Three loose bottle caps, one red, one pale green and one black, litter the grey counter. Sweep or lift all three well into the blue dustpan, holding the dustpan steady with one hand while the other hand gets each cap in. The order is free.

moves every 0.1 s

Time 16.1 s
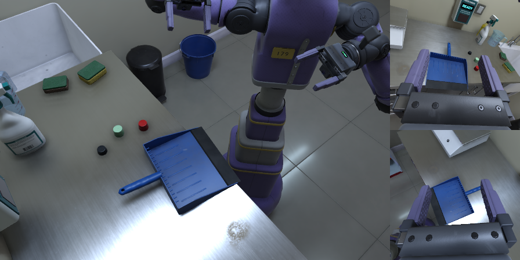C554 R499595382506550413404479481068e476616451 L563616372409507459459478588068e640657391

R502499501500500500490 L501499501500500500468
R499505502501502499500 L499503500500500499500
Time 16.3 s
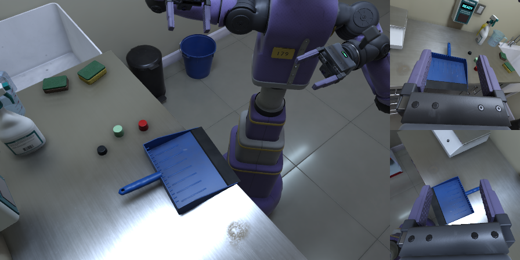C554 R499596382506550414404479482059e476616451 L563616372409507459459478588055e640657391

R495513504502505498500 L496510498501500497500
R490524507503508497500 L490518494501500494500
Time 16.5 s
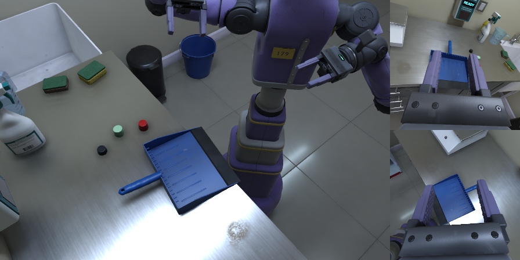C554 R497600383502551414403481486058e476618451 L561619371409511459458479588036e639657391

R485535509505511496500 L485526491502500492500
R482542510507514495500 L482531489502500490500
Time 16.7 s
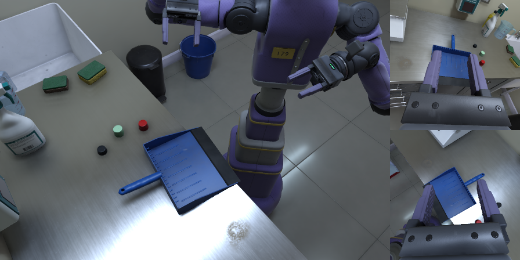C554 R493609385496555417401485495058e475625451 L557626368410517460457480588036e637659391

R481545510507515494500 L481534488502500489500
R482545511507515494500 L481535488503500489500
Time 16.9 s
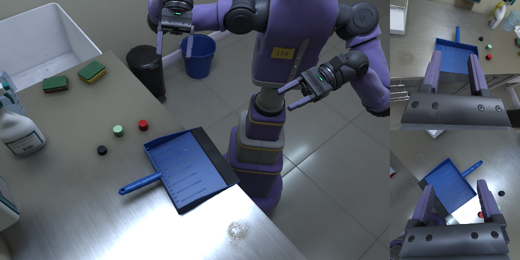C554 R488619386490560420401490506058e476634451 L552634365412526460455482588036e635660391

R482545512508515495500 L481536488503500488500
R481545512508515495500e510532509 L481535488502500488500
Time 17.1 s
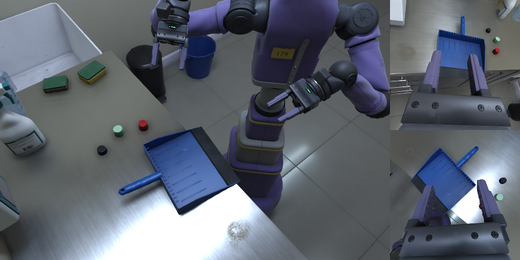C554 R483629389483565426402494516058e478643452 L547642362415535461454485587036e631661390

R481545511507515494500e512527515 L480535488502500488500
R482545512507515494500e513522519 L480535488502500488500
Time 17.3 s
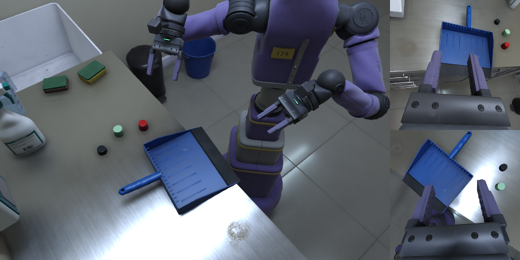C554 R479640391478569431404497528058e480650455 L542650359418543462453487587036e627661389

R482545512508515495500e513520518 L481535488503500489500
R482545512508515495500e514518515 L482535488503500489500
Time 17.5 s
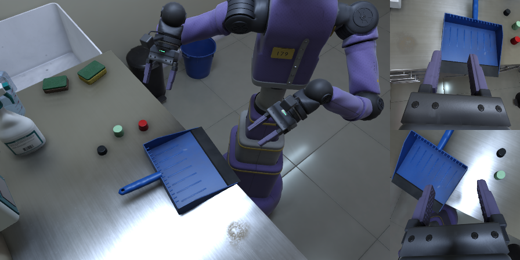C554 R474650393474574438408499538058e484655459 L538658356422551463452489587036e623661388

R482545511507515494500 L483536488502500488500
R482545511507515494500 L483537488502500488500
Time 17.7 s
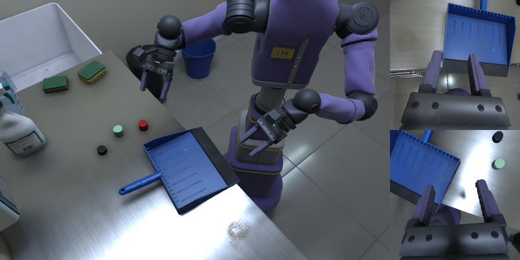C554 R470661395471579446413501549058e487659463 L534667353427559465451492587036e618661388

R483545512507515495500 L483537488502500489500
R483545512507516495500 L484536489502500489500
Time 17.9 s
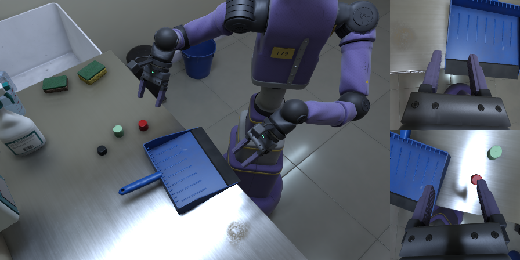C554 R466671398468583454419502559058e490662465 L529675350432565466451495587036e613660388

R484545511507515494500 L486536491502499489500
R486542510507514495500 L488534492502499490500
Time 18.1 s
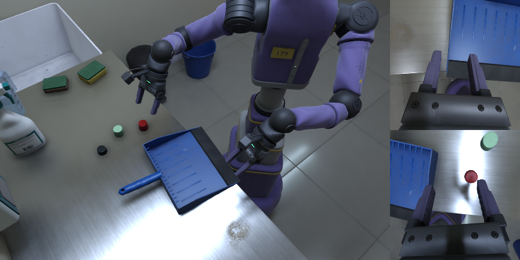C554 R462682400467587462426502568058e492664466 L526684348438571467450497587036e607659388

R488538509506513496500 L490529493502500491500
R491531507504510496500 L494523495502500493500
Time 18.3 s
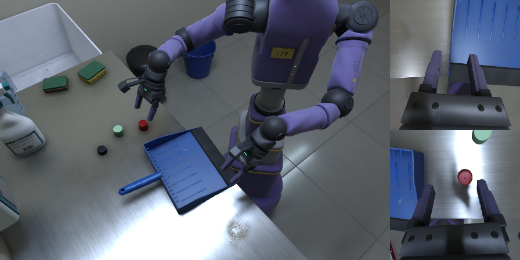C554 R459690401467589469433501574058e493665466 L524690346443576469450499587036e601658388

R495523505503508497500 L497518497501500494500
R498513504502505498500 L499511499
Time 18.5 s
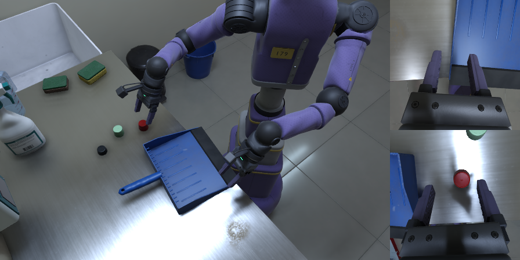C554 R458695402467591473437500578058e494666466 L523694345446578469451500587036e598657389

R499504502501502500500 L500504501
hold
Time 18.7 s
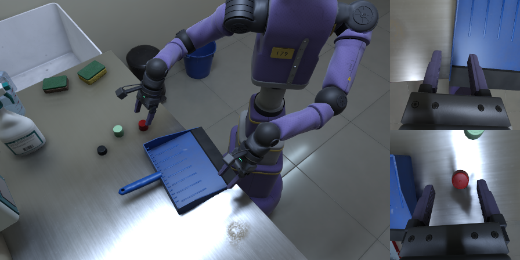C554 R457695402467591474438500578058e494666466 L523695345446579469450500587036e597657389

R502499501500500500500
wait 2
R501498501 L502498502
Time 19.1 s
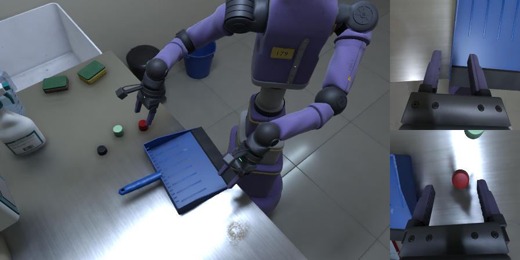C554 R458695402467591474438500578058e494666466 L523694345446578469450500587036e597657389

R502497501 L503497503
hold
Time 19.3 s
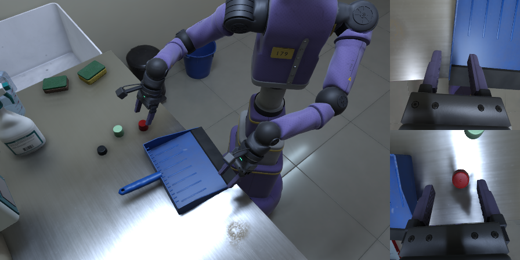C554 R458695402467591474438500578058e494666466 L523694346446578469450500587036e597657389

hold
hold
R497507502 L498506498
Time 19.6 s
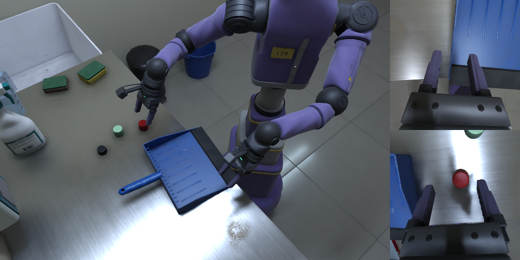C554 R458695402467591474438500578058e494666466 L523694346446578469450500587036e598657389

R494515503 L495514496500499500500
R495520503500499500500 L495520497
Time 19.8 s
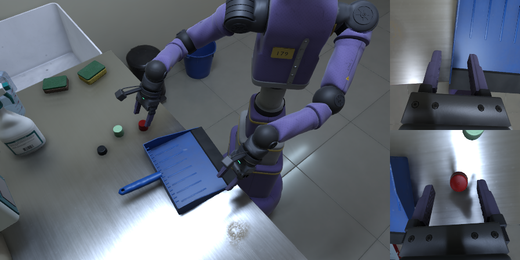C554 R456698403467591474438500578058e494667466 L521697344446579469450500586036e594657390

R498521503 L497522498
R500518502 L500518500
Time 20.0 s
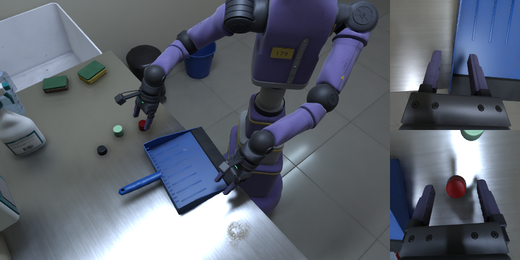C554 R455704403468591474437500578058e496668466 L520703343447579469450500586036e591656392

R501512501500500500460 L502512502500500501464
R502506501500500500460 L503507502
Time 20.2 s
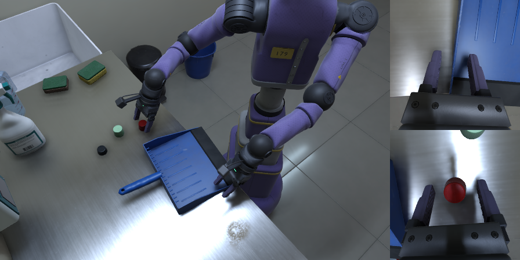C554 R455707403468591474437500578058e496668466 L520706343446578469450500586036e589657393

R502503501500500500460
R501501501499500500460 L502499502
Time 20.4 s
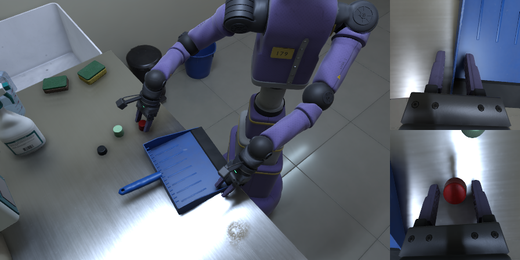C554 R455708403468591474437500578037e496669466 L520707343446578469450500586019e589657393

R501499501499500500463
hold
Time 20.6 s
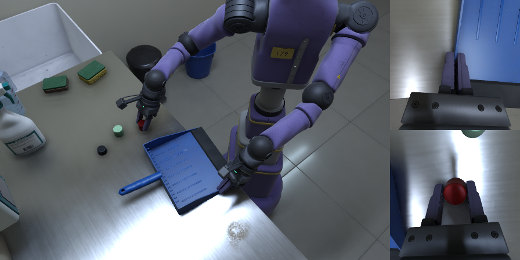C554 R455708403468591473437501578030e497669466 L520707343446578469450500586003e589657393

hold
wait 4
L503498503
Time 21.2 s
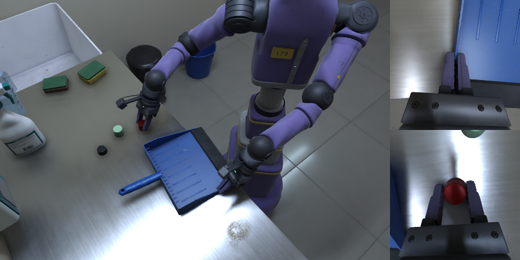C554 R455708403468591473437501578030e497669466 L520707343446578469450500586003e589657393

hold
L503498503
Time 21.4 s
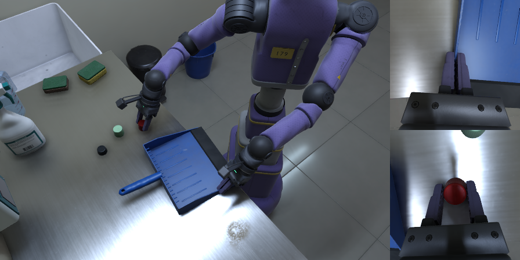C554 R455708403468591473437501578030e497669466 L520707343446578469450500586003e589657393

hold
hold
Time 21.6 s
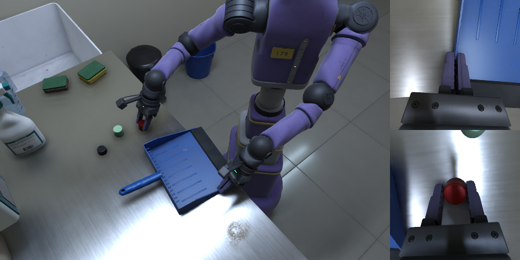C554 R455708403468591473437501578030e497669466 L520707343446578469450500586003e589657393

R502490500
R503479498
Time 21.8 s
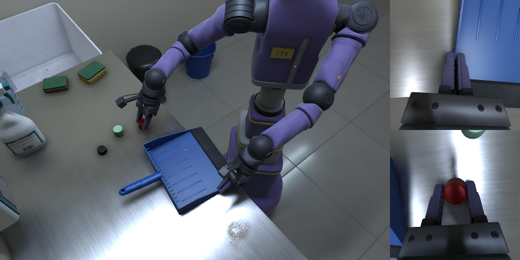C554 R455705403468591473437500578030e496668466 L520707343446578469450500586003e589657393

R507470491
R511466481
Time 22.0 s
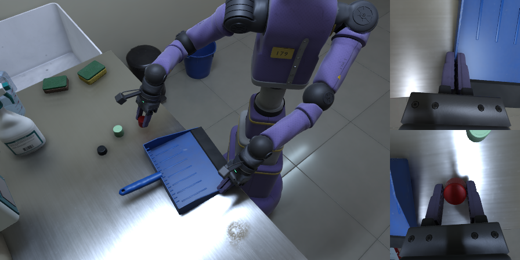C554 R457698400468591473437500578030e494667465 L520707343446578469450500586003e589657393

R516471471
R521479464
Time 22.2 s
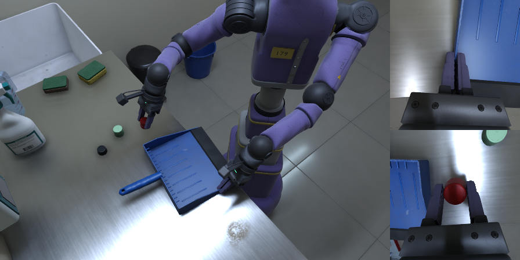C554 R461692393467591474437500578030e491665459 L520707343446578469450500586003e589657393

R523487459e485491463
R523496458e488490462
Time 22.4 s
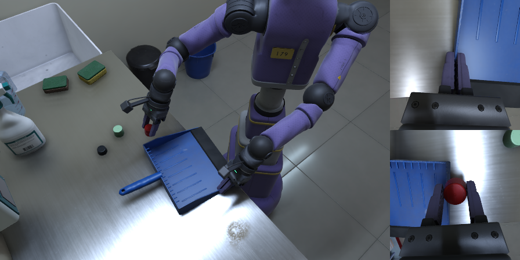C554 R466690383467591474438500578030e488663451 L520707343446578469450500586003e589657393

R521510463
R518521469
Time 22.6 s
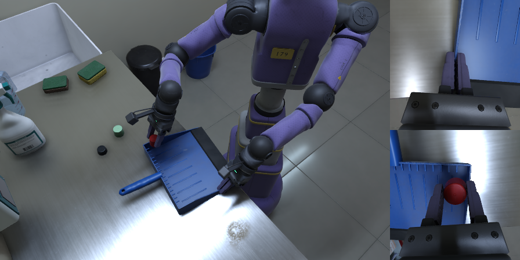C554 R470694375467591474438500578030e487663444 L520707343446578469450500586003e590657393

R513527480
R508529490
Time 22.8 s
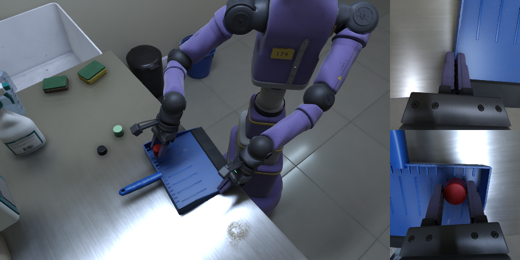C554 R472700371468591474438500578030e489665440 L520707343446578469450500586003e590657393

R505524497e505505496
R503516500e499499498
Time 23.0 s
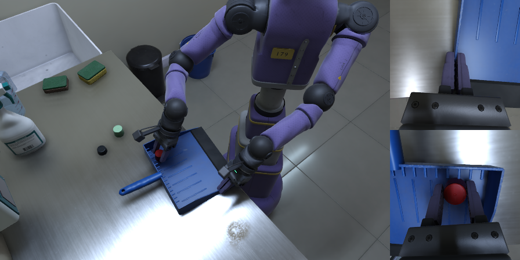C554 R473705371467591473437500578030e491666440 L520707343446578469450500586003e590657393

R502509502500500500500e499498498
R501505502501500500515
